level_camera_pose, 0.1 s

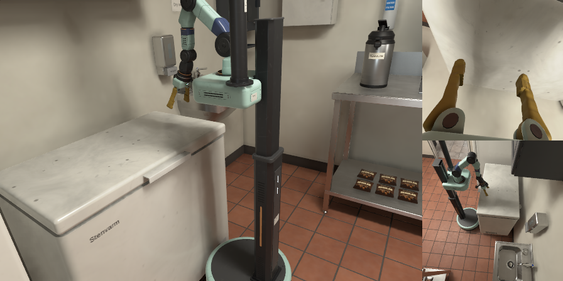R -171 350 1263, -31 93 22, -58 0 -81, 100. Camera 1356, -3 40 92, 100 6 0
R457587566469593522442500419100

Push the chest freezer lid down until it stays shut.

done
